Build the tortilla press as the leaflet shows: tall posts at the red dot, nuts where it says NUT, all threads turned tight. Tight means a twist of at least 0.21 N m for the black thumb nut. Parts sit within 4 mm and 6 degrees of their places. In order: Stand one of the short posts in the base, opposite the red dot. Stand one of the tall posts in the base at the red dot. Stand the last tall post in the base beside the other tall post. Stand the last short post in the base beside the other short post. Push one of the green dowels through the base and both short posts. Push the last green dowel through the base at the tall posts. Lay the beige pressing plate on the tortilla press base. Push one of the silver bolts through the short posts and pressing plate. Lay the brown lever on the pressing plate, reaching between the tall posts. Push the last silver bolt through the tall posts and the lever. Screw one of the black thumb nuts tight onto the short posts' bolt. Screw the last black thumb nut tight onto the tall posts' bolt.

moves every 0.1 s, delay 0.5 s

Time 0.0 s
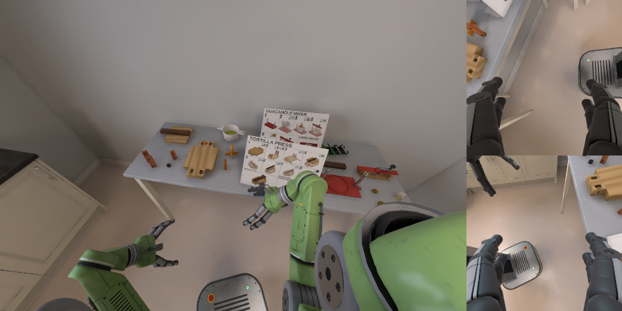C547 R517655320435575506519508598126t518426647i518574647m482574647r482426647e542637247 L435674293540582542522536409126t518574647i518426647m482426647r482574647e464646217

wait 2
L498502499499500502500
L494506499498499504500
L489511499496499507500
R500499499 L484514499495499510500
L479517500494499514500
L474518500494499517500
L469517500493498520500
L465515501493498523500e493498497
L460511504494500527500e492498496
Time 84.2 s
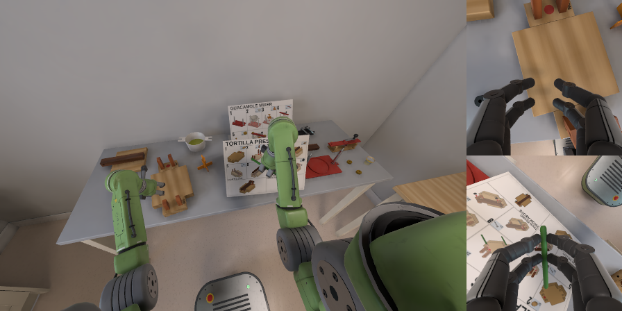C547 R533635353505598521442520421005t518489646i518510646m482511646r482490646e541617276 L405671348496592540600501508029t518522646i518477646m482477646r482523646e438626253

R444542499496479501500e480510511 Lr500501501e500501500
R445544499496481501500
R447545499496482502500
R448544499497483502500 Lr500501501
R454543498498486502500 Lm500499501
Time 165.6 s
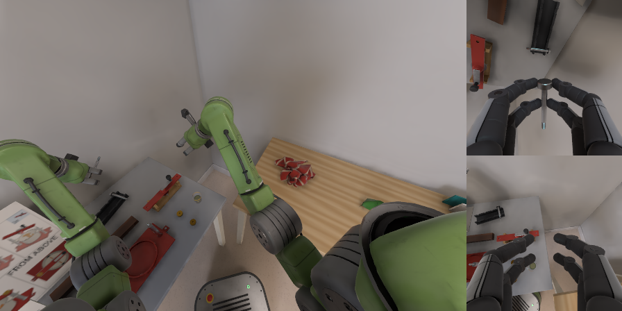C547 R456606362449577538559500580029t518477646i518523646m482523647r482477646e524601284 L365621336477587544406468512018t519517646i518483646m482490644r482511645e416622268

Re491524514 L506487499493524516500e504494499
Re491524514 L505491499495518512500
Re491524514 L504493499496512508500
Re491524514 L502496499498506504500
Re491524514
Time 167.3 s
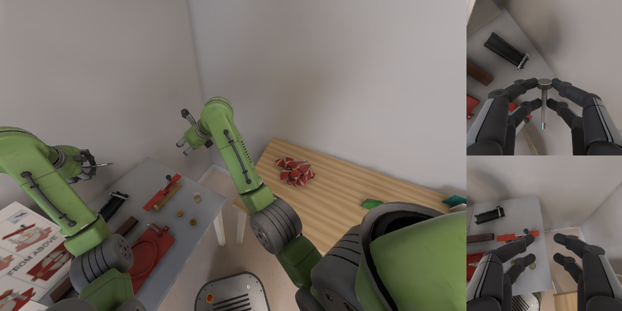C547 R456606362449577538559500580029t518477646i518523646m482523647r482477646e524601284 L370609336470583547477445581018t519517646i518483646m482490644r482511645e420617268

hold
L501499499 B498502502
B492507509
R501499498 B482514518
B472521528
B464527536
B457533543
B451537549
B448539552
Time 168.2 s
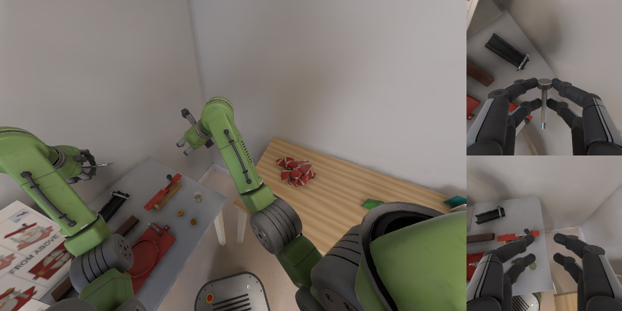C547 R456607361448577538559500580029t518477646i518523646m482523647r482477646e523601283 L370609335469583547477446581018t519517646i518483646m482490644r482511645e419617266

B446539554
Lt500487495m500509496r500493497 B446539554
B448538552
B452536549
B458532543
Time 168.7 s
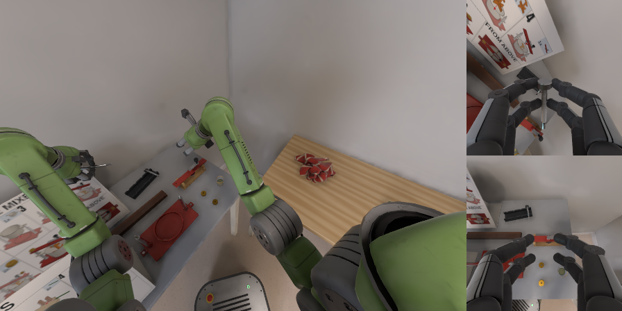C547 R456606361448577538559500580029t518477646i518523646m482523647r482477646e524601283 L370609335469583547477445581018t519517646i518483646m482490644r482511645e420617267

B465526536
B474520527
B483513517
B493506508
B497505505
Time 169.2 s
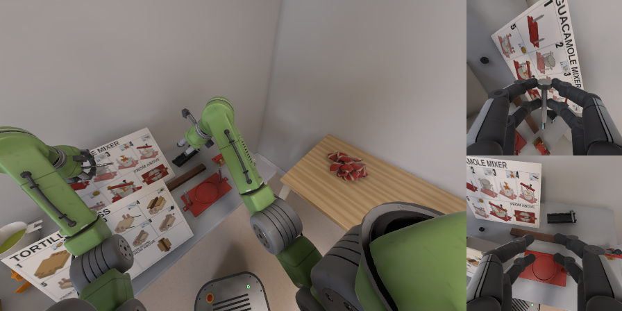C547 R457606362449577538559500580029t518477646i518523646m482523647r482477646e525601285 L371609336470583548477445581018t519517646i518483646m482490644r482511645e420617268

B495512511
B489523519
B483532528
B478541536
B475548543
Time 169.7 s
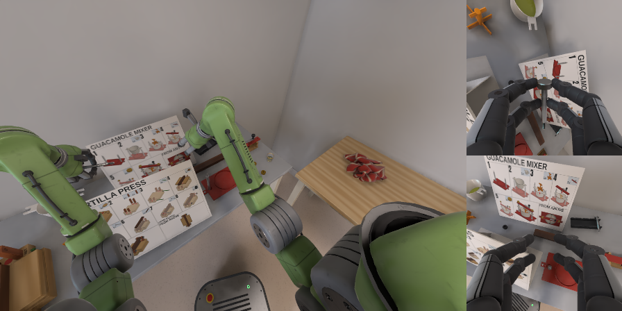C547 R457606363449577538560499580029t518477646i518523646m482523647r482477646e525601286 L371609337470582548477445580018t519517646i518483646m482490644r482511645e421617270

B472553547
B470555549
B469556551
B470556551
L503498498 B470555550
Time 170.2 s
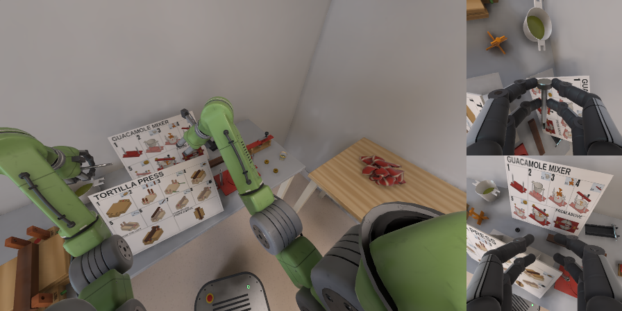C547 R456606361448577538559500581029t518477646i518523646m482523647r482477646e522601282 L369609334469583547477446581018t519517646i518483646m482490644r482511645e418617265

B472552547
B475548543
B479541537
B483533530
B487524522
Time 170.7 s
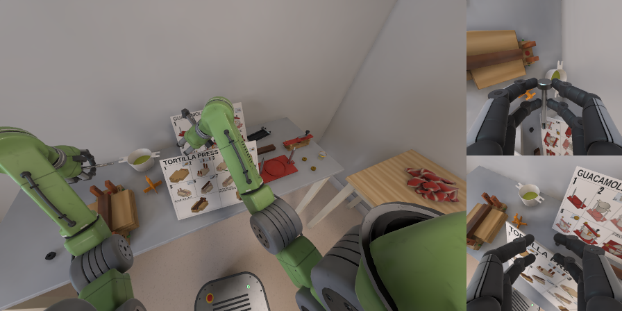C547 R456607361449577538559500580029t518477646i518523646m482523647r482477646e524601283 L370609335470583547477445581018t519517646i518483646m482490644r482511645e420617267

B493515513
hold
hold
hold
hold
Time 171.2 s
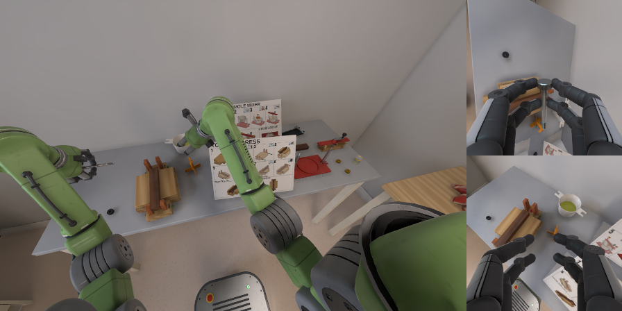C547 R457606362449577538560499580029t518477646i518523646m482523647r482477646e526601285 L371610336470583548477445580018t519517646i518483646m482490644r482511645e422617269

hold
hold
hold
hold
hold
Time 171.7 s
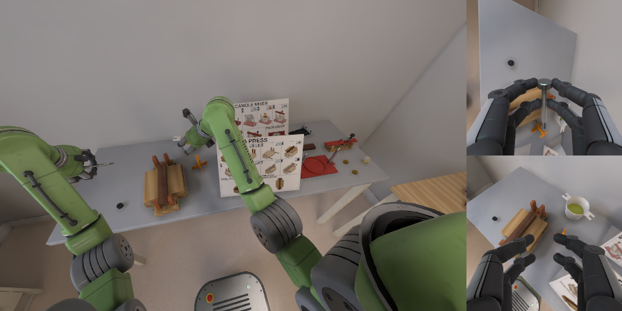C547 R457607362448577538560500580029t518477646i518523646m482523647r482477646e524601284 L371609336469583547478445581018t519517646i518483646m482490644r482511645e420617267

R498507499500499500500e498507502 L505506498499500499500e500499501
R492516497500498500500 L506516495497500498500
R485528495500497500500 L508527491495500496500
R479536493500496500500 L511535488493500494500
R474546492500495500500 L514546486491500493500e514511485
